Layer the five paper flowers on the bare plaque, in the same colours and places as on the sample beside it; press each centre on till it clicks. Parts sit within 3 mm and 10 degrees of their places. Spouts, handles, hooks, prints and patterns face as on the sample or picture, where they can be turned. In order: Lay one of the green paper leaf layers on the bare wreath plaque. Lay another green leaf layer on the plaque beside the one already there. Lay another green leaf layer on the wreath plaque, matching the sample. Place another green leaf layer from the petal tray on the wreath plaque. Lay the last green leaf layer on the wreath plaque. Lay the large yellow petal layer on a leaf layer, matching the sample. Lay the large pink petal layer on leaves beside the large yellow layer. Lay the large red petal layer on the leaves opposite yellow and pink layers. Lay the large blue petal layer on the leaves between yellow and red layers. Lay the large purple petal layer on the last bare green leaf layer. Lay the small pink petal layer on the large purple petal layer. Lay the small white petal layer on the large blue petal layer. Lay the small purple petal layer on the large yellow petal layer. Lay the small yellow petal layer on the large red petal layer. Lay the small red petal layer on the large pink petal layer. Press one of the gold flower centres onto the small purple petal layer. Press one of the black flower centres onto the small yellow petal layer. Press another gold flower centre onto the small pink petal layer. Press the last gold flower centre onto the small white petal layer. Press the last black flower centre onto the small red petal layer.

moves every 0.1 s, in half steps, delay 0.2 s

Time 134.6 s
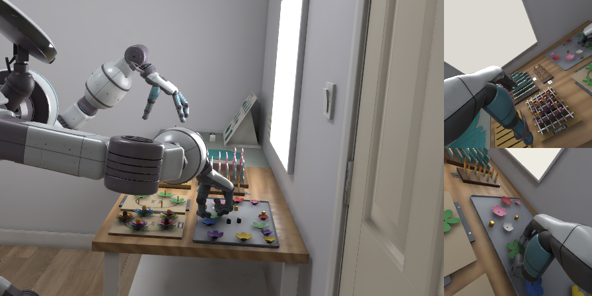C511 R505636673500600500584500554012t524534633i526579635m509554588e457570546 L452577794500600500400500504118t521514652i530370654m506370654e348603808

R482452507e500472498
R459460515e502476502
R432474524e505484512
R412490533e507494516
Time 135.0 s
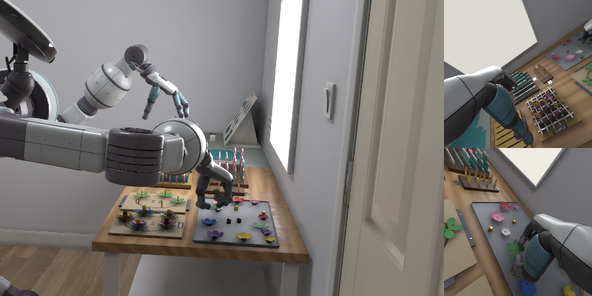C511 R503628674500600500584500554012t524534633i526578635m509554588e457565546 L452577794500600500400500504118t521514652i530370654m506370654e348602808

R404496536500498500500e508498525
R399500538e510500529
R402502536e512500535
R410504532e512502537
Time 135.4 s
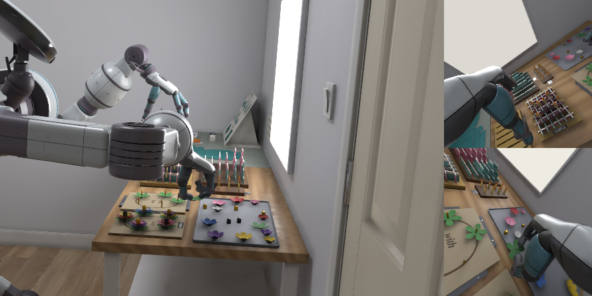C511 R487625680501600500584499555012t524534633i526578635m509554588e459563549 L452577794500600500400500504118t521514652i530370654m506370654e348602808

R424506527e512504537
R445510521e508506529
R467512514
R484510507500498502500
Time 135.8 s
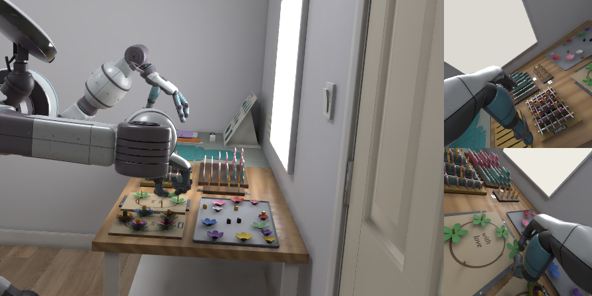C511 R469625686501600500583499555012t524534633i526578635m509554588e461563556 L452577794500600501400500504118t521514652i530370654m506370654e348602808

R492512502
R500506500
hold
hold
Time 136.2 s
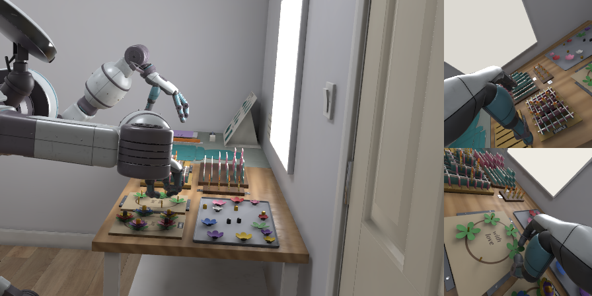C511 R464628688500600500583500556012t524534633i526578635m509554588e462565559 L452577794500600500400500504118t521514652i530370654m506370654e348602808

R500500500
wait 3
R500502500500502500500
R502504498
R502506500
R500508500
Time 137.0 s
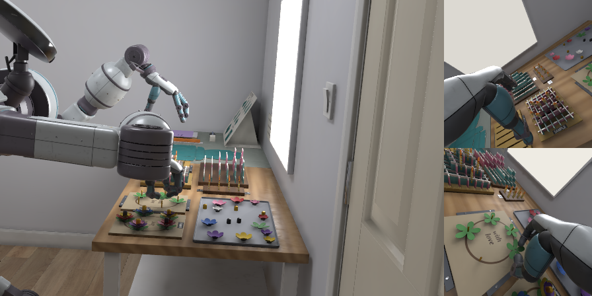C511 R464628688500600500583500555012t524534633i526578635m509554588e462565559 L452577794500600500400500504118t521514652i530370654m506370654e348602808

R498510500
R500512500
R500512500
R500512500
